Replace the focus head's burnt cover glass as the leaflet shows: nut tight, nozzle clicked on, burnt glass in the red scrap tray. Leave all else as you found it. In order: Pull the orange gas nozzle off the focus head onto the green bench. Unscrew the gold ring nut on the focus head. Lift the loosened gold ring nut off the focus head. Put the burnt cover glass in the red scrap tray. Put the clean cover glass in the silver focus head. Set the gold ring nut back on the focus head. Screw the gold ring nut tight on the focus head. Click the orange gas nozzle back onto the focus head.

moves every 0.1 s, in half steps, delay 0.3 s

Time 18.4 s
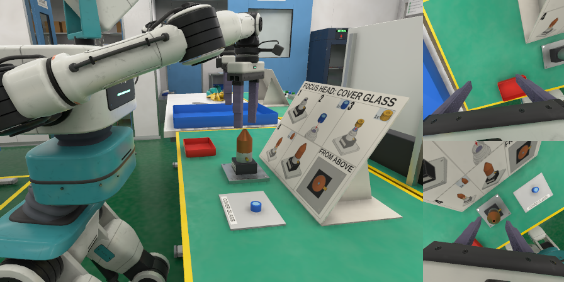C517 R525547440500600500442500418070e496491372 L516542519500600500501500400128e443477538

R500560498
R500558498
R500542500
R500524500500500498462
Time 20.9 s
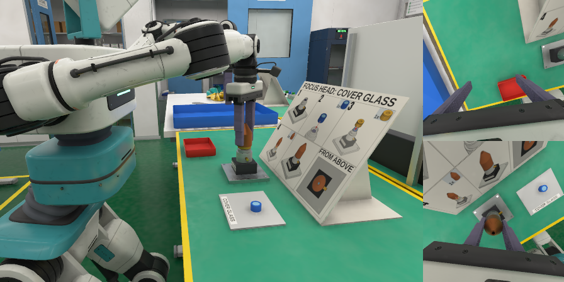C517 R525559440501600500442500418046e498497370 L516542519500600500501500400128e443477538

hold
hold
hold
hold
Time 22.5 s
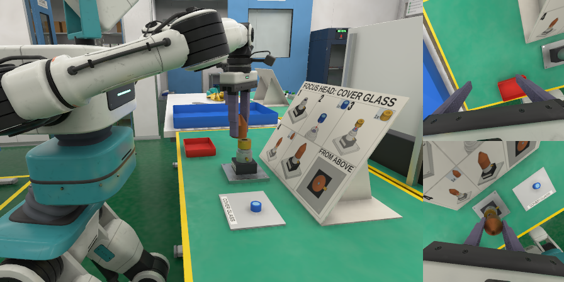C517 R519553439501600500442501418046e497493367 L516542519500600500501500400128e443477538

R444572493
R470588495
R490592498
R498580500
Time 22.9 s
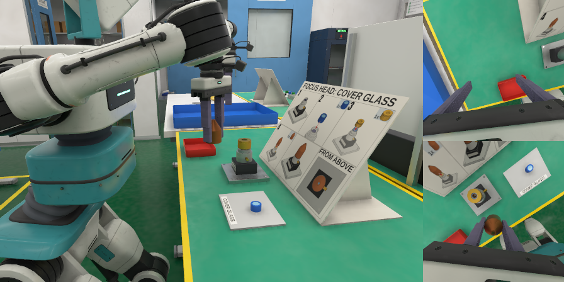C517 R500558436502600500442501418046e498492361 L516542519500600500501500400128e443477538

R500560500
R500540500
R500524500500500500516
R500510500
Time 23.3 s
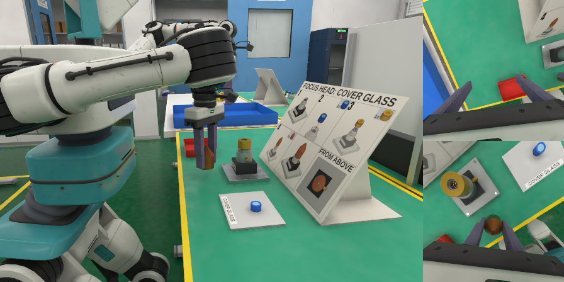C517 R496578436500600500442500418046e500501361 L516542519500600500501500400128e443477538

hold
hold
R500502500
hold
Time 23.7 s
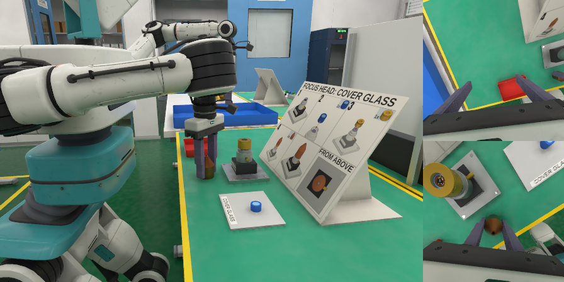C517 R496583436501600500442500418046e501504362 L516542519500600500501500400128e443477538

hold
hold
R500486500500504500500
R500470500500510500500
R500448500500520500500
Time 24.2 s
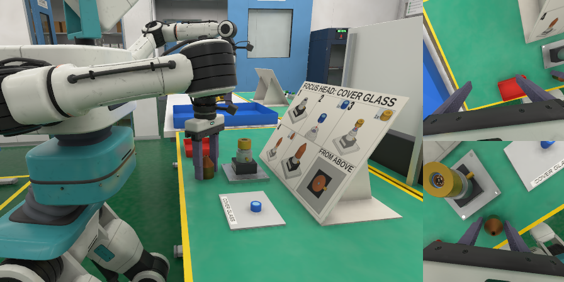C517 R496584436501600500442500418062e501505362 L516542519500600500501500400128e443477538

R500428500500528500500
R502414500500532500500
R506414501500536500500
R518424503500536500500
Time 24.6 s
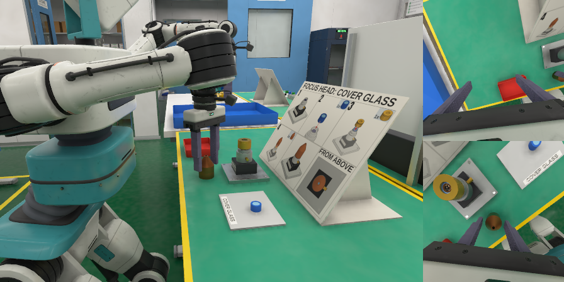C517 R496575436501600500433500425062e500501361 L516542519500600500501500400128e443477538

R532438503500534502500
R548456506500536502500
R561470508500536500500
R577484511500534498500
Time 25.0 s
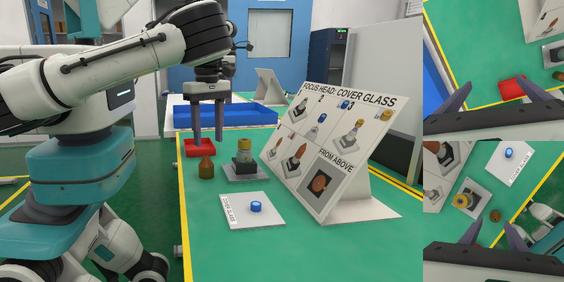C517 R499557436501600500416501446062e498492361 L516542519500600500501500400128e443477538

R585496512500534498500
R575510510500534500500
R558522507500534498500
R534536506500534498500
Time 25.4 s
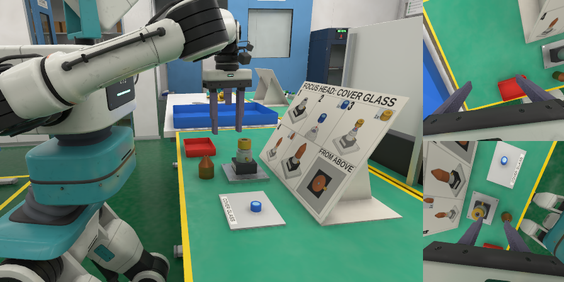C517 R514552438500600500404500471062e497489364 L516542519500600500501500400128e443477538

R514546502500534498500
R506542501500528498500
R502530500500520498463
R500516500500512498500
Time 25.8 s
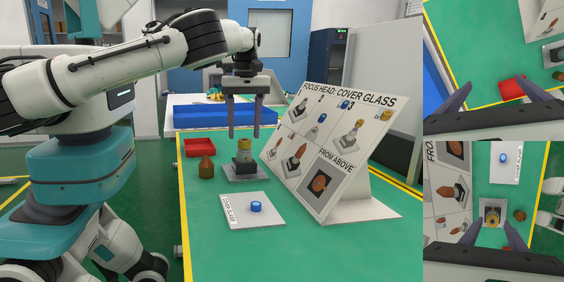C517 R524557440499600500400499497062e497493370 L516542519500600500501500400128e443477538

R500506500500504500500
R500502500
hold
hold
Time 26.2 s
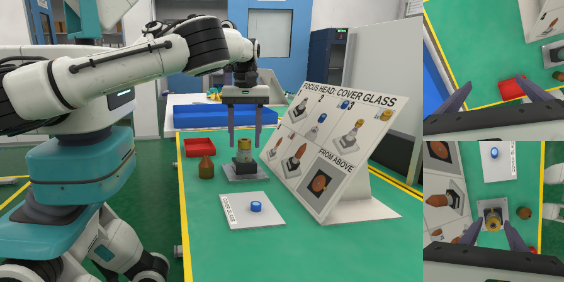C517 R525563440501600500401501511062e498496370 L516542519500600500501500400128e443477538

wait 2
R500500500500468500500e498496498
R500500500500434500500
R500500500500410500500
R500500500500398500500
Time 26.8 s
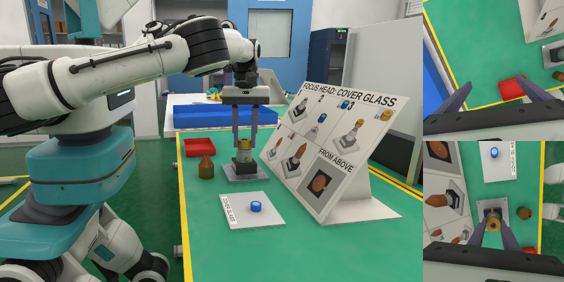C517 R525563440500600500401500510039e498496370 L516542519500600500501500400128e443477538

R500500500500394500500
R498500500500392500500
R498500500500392500500
R498500500500392500500
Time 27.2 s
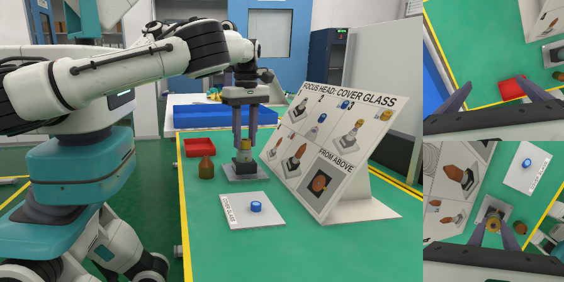C517 R525563440500600500414500449039e498497370 L516542519500600500501500400128e443477538

R498500500500392500500
R498500500500392500500
R498500500500392500500
R498500500500396500500
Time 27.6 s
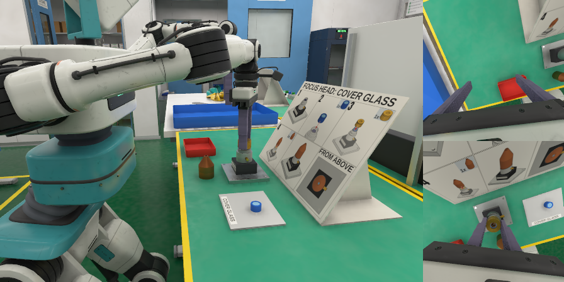C517 R525563440500600500479500402039e499499370 L516542519500600500501500400128e443477538

R498500500500406500500
R498500498500422500515
R498500498500452500508
R498500498500480500500
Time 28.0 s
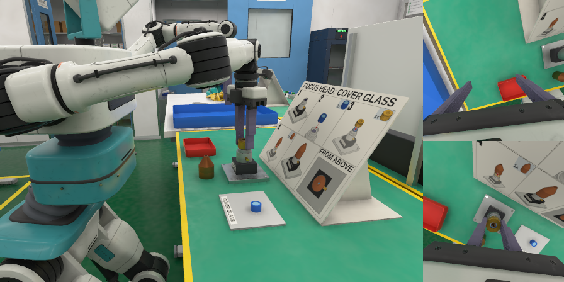C517 R525563440500600500557500418039e499501370 L516542519500600500501500400128e443477538

R500500500502494500500
hold
R500500500500500500500
hold
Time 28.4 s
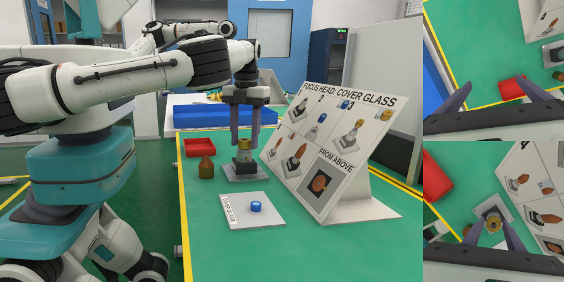C517 R525563440500600500584500446054e499502370 L516542519500600500501500400128e443477538

hold
hold
R500500500500530500500
R500500500500564500500
R500500500500586500500
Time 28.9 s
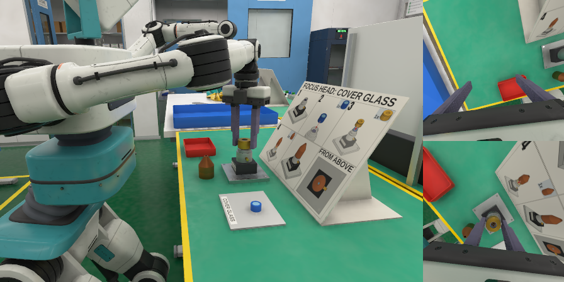C517 R525563440500600500585500447047e499502369 L516542519500600500501500400128e443477538

R500500500500598500500
R500500500500602500500e498486502
R500500500500602500500
R500500500500604500500
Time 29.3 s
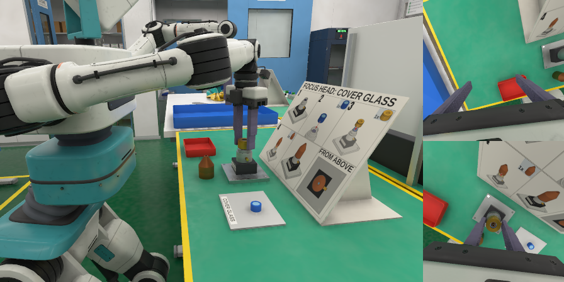C517 R525563440500600500547500412047e499501369 L516542519500600500501500400128e443477538

R500500500500604500500
R500500500502604500500
R500500500502604500500
R500500500500602500500
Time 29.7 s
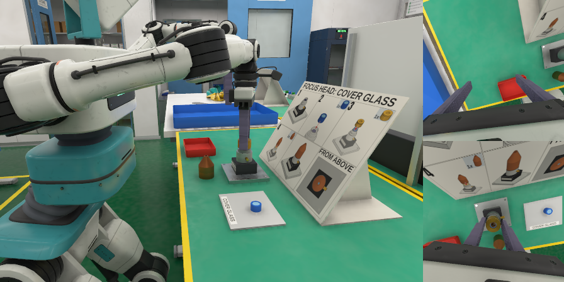C517 R525563440501600500470500404047e499499369 L516542519500600500501500400128e443477538

R500500502500602500500
R500500500500604500500
R500498498500604500500
R500500500502604500500e496482501
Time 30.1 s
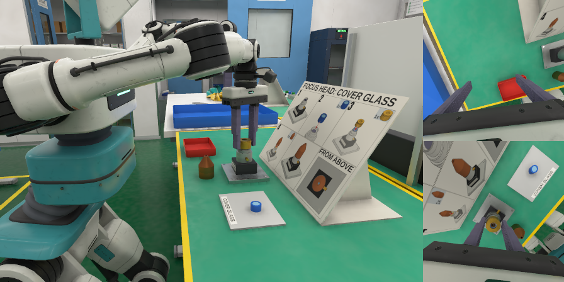C517 R525563440501600500411500454047e498497370 L516542519500600500501500400128e443477538

R500500500502604500500
R500498500500602500500
R500500500500602500500
R500500500500604500500
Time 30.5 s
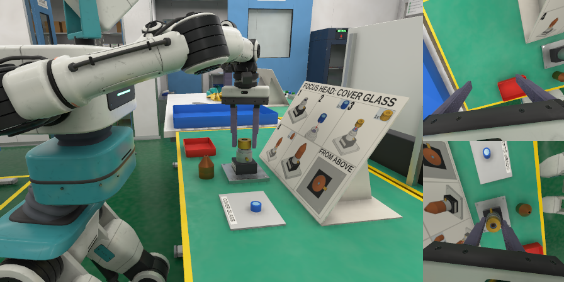C517 R525563440500600500405500532047e497495370 L516542519500600500501500400128e443477538

R500500500500604500500
R500500500500604500500
R500500500500604500500
R500500500500602500500
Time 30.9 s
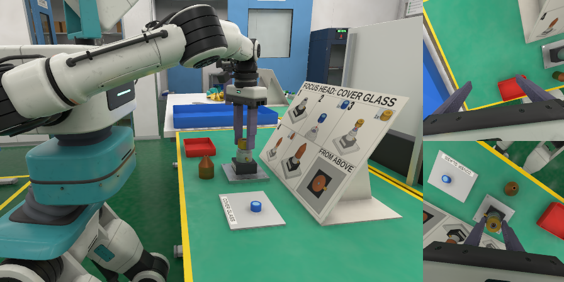C517 R525563440500600500456500590047e496492371 L516542519500600500501500400128e443477538

R500500502500602500500
R500500500500604500500
R500500500500604500500
R500500500500602500500
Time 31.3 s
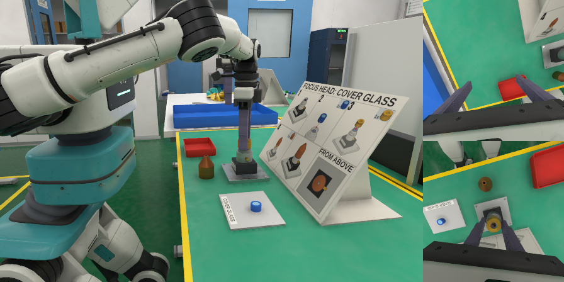C517 R525563440500600500533500594047e495489371 L516542519500600500501500400128e443477538

R500498500500600500500
R500500500500590500500
R500500500500574500478
R500500500500546500500
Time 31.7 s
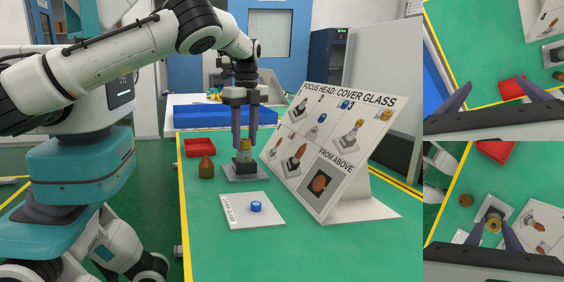C517 R525563440500600500590500543047e494486372 L516542519500600500501500400128e443477538

R500500500500520500500
hold
R500500500500496500500
R500500500500470500500
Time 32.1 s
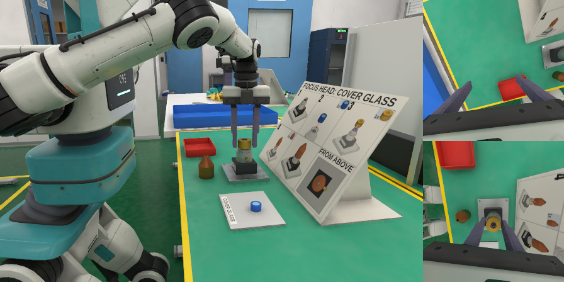C517 R525563440500600500600500497045e492484373 L516542519500600500501500400128e443477538

R500500500500440500500
R500500500500416500500e505508497
R500500500500402500500
R500500500500398500500
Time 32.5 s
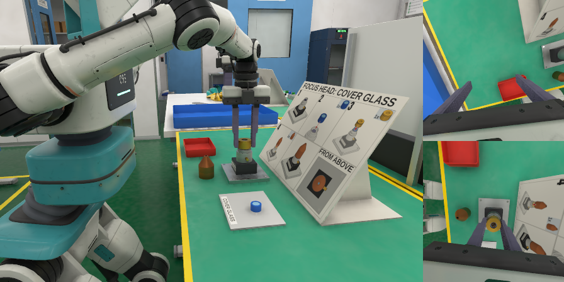C517 R525563440500600500599500512039e493484373 L516542519500600500501500400128e443477538

R498500500500398500500
R498500500500396500500
R498500500500396500500
R498500500500396500500
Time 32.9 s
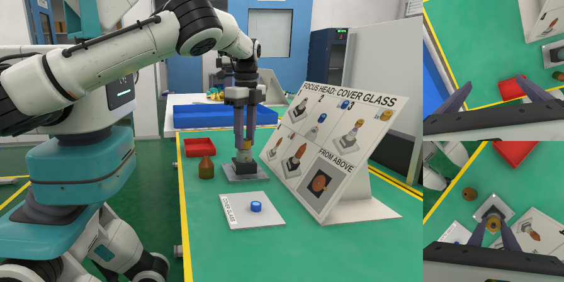C517 R525563440500600500565500576039e494487372 L516542519500600500501500400128e443477538

R498500500500396500500
R498500500500396500500
R498500498500396500500
R498500498500398500500
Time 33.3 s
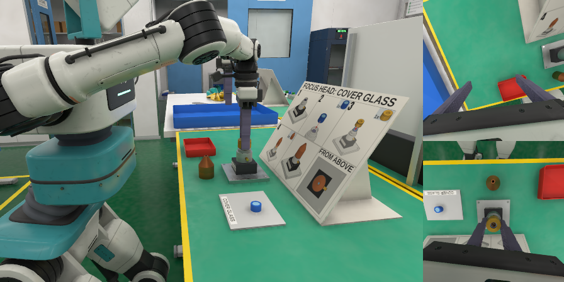C517 R525563440500600500491500600039e496490371 L516542519500600500501500400128e443477538

R498500498500398500500
R498500498500396500500
R498500498500396500500
R500500498500396500500
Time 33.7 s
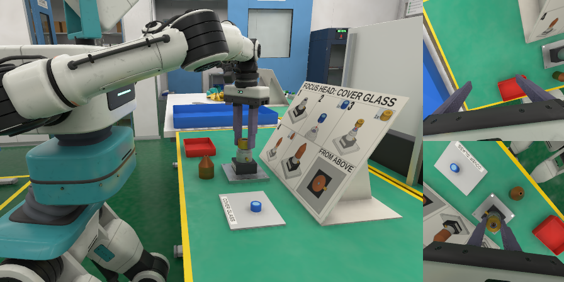C517 R525563440500600500423500564039e497493370 L516542519500600500501500400128e443477538

R500500498500396498500
R500500498500398498500
R500500498500398498500
R500500498500396498500
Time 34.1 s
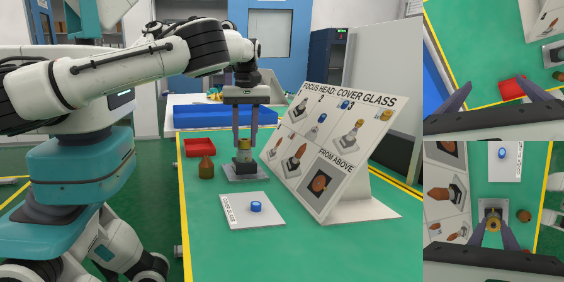C517 R525563440500600500401500489039e498496370 L516542519500600500501500400128e443477538

R500500498500396498500
R500500498500396498500e501500496
R500500498500396498500
R500500498500396500500
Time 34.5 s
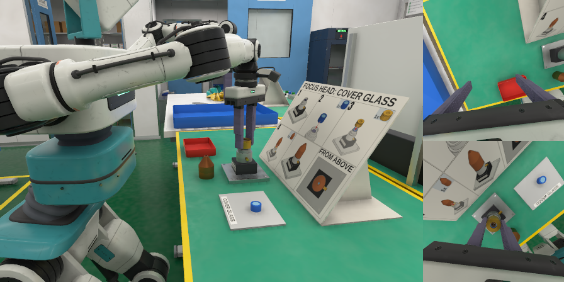C517 R525563440500600500438500421039e498499370 L516542519500600500501500400128e443477538

R500500500500396500500
R500500500500398500500
R500500500500400500500
R500500500500410500500
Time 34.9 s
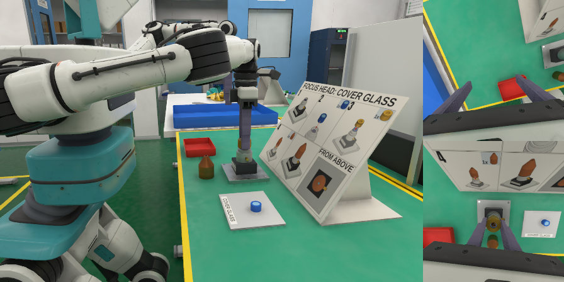C517 R525563440500600500513500401039e499500370 L516542519500600500501500400128e443477538

R500500500500426500514
R500500500500452500508
R500500500500478500500
hold
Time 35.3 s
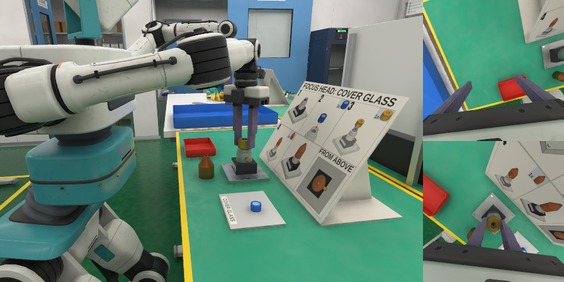C517 R525563440500600500575500434039e499501370 L516542519500600500501500400128e443477538

hold
hold
hold
hold
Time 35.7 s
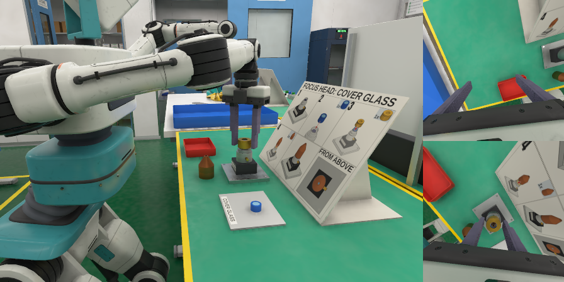C517 R525563440500600500585500447048e499502370 L516542519500600500501500400128e443477538

R500500500500530500500
R500500500500564500500
R500500500500586500500
R500500500500596500500
R500500500502602500500
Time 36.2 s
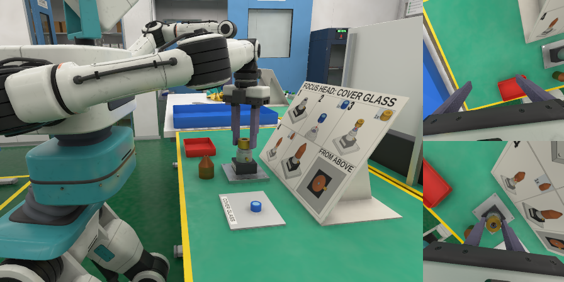C517 R525563440500600500575500433047e499502370 L516542519500600500501500400128e443477538

R500500500502604500500
R500500500500604500500
R500500500500604500500
R500500500500602500500e496484499
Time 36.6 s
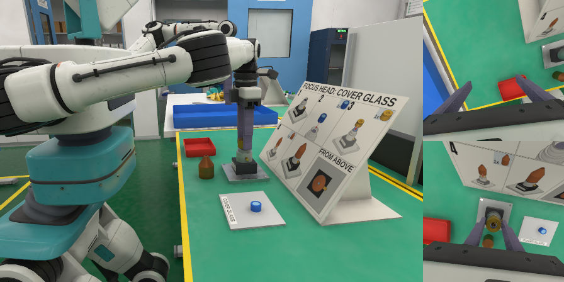C517 R525563440500600501510501400047e499500369 L516542519500600500501500400128e443477538

R500500500500602500500
R500500500500604500500
R500500500502604500500
R500498500502604500500
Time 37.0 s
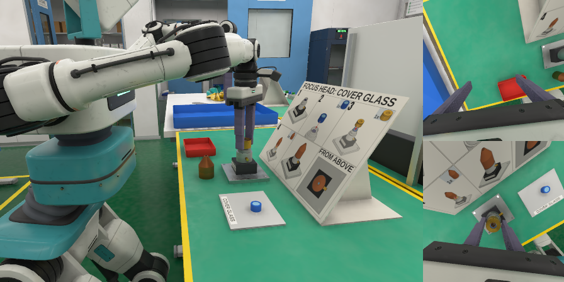C517 R525563440501600500436500423047e498498369 L516542519500600500501500400128e443477538

R500500500500604500500
R500500500500602500500
R500500500500602500500
R500500500500604500500
